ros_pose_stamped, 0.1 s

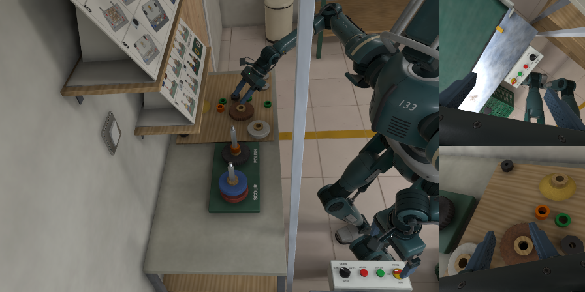R 448 -473 912, 70 7 -71, 9 -100 0, 54. L 349 360 1012, 0 0 -100, 0 -100 0, 110. Base. Camera 781 654 1906, -13 -66 -74, -94 31 -12
right_pose: {position: {x: 0.4480, y: -0.4726, z: 0.9118}, orientation: {x: -0.924, y: -0.043, z: -0.379, w: 0.019}}
right_gripper: {position: 0.0545}
left_pose: {position: {x: 0.3489, y: 0.3605, z: 1.0119}, orientation: {x: 1.000, y: 0.001, z: 0.000, w: 0.000}}
left_gripper: {position: 0.1100}
base: {forward: 0.0000, left: 0.0000, turn_left: 0.000}

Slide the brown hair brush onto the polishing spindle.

right_pose: {position: {x: 0.4426, y: -0.4836, z: 0.8858}, orientation: {x: -0.924, y: -0.038, z: -0.379, w: 0.017}}
left_pose: {position: {x: 0.3489, y: 0.3606, z: 1.0118}, orientation: {x: 1.000, y: 0.001, z: 0.000, w: 0.000}}
base: {forward: 0.0000, left: -0.0001, turn_left: 0.000}
